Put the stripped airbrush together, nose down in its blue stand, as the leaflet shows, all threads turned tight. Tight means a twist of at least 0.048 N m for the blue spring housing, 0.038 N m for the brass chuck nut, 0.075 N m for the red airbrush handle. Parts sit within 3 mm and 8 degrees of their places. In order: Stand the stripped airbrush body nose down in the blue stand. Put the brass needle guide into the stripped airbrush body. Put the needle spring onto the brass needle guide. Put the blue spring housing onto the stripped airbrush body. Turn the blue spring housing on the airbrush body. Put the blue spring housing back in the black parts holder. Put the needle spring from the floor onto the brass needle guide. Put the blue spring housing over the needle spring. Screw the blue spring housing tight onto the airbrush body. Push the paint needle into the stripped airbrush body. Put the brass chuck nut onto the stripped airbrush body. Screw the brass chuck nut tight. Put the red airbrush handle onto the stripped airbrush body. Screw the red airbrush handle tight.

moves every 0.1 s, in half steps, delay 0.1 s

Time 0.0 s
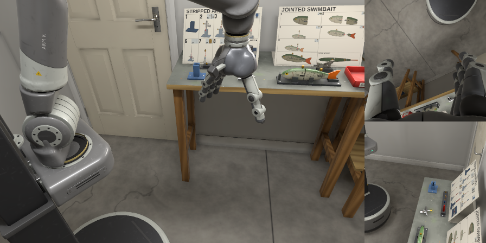C538 R527603404500600500432500573152t500408676i530590678m500590678r470590678e434505390

hold
R500498500
R500490500e500490500
R500478500e500478500
R500468500e500468500
R500462500e500462500
R500454500e498458500
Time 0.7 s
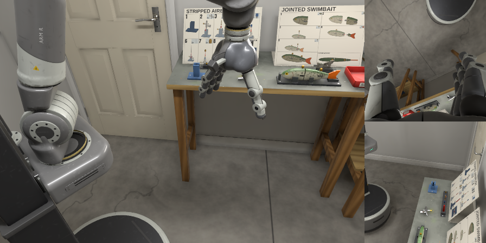C538 R527598405500600500432500573152t500408676i530590678m500590678r470590678e433500390

R500448500e498458500
R500454498e498460500
R500460500e500460500
R500460500e500460500
R500462500e500460500
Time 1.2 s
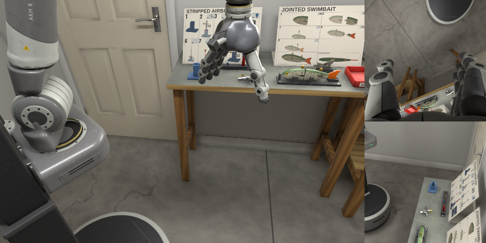C538 R527586404500600500432500573152t500408676i530590678m500590678r470590678e433489390

R500460500e500460500
R500462500e500460500
R500460500e500460500
R500462500e500460500
R500460500e500460500
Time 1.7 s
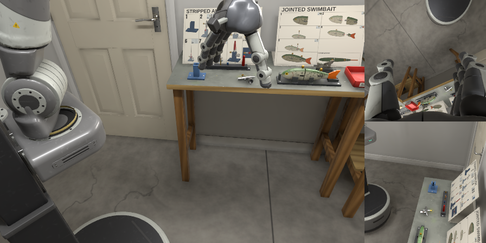C538 R527576404500600500432500573152t500408676i530590678m500590678r470590678e433478390

R500458500e500460500
R500460500e500460500
R498464500e500460500
R500460500e500460500
R500460500e500460500
